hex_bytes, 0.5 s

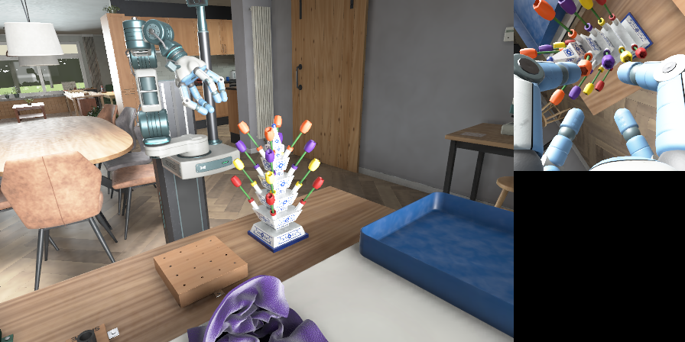R -141 109 984, 57 80 -17, -41 46 79, 60, tips 0 -39 157, 39 0 158, 0 39 157, -39 0 158. Base. Camera 1306, -2 32 95, 100 5 0

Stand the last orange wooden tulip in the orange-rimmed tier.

80580B7F6800800800A13800800800800800800800800800800800800800800800
